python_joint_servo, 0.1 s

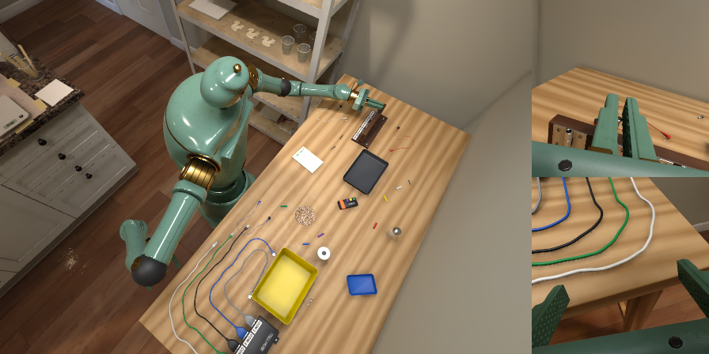R joints 167 81 66 124 -9 -146 47, 34 -565 52, 67 -54 -51, -50 -83 23, 110. L joints 37 40 -8 74 -83 17 -64, 714 453 126, 99 -14 0, -14 -99 0, 7. Torso joints 239. Base. Camera 425 -542 1108, -12 42 -90, 96 29 1
right.servo_j([2.909, 1.417, 1.159, 2.172, -0.153, -2.541, 0.822])
right.gripper.move(0.110)
left.servo_j([0.643, 0.704, -0.134, 1.292, -1.454, 0.298, -1.123])
left.gripper.move(0.007)
torso.move(0.239)
base.move(0.000, 0.000, 0.000)

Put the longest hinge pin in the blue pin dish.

right.servo_j([2.910, 1.418, 1.159, 2.171, -0.152, -2.542, 0.823])
left.servo_j([0.684, 0.831, -0.268, 1.364, -1.647, 0.221, -0.734])
left.gripper.move(0.000)
